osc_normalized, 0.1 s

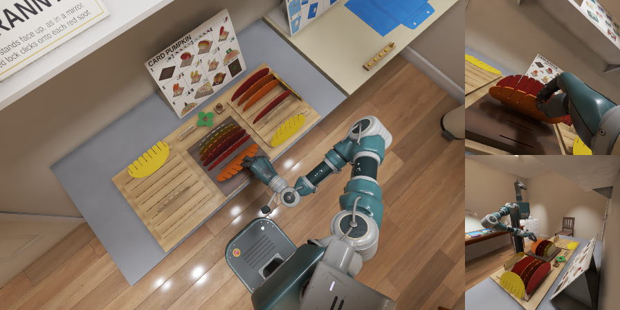R 412 -160 125, 67 10 -74, 74 -2 67, 0, tips 15 40 124, 24 51 125, 6 52 125, -10 43 56, -22 42 51. Base. Camera 271 44 1082, 20 -19 -96, -65 -76 1

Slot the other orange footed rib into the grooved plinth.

[0.027, 0.011, -0.001, -0.044, 0.034, -0.034, 1.00, 0.000, 0.000, 0.000, 0.000, 0.000, 0.000, 0.000, 0.000, 0.000, 0.000, 0.000, 0.000, 0.000, 0.000, 0.000, 0.000, 0.000, 0.000]
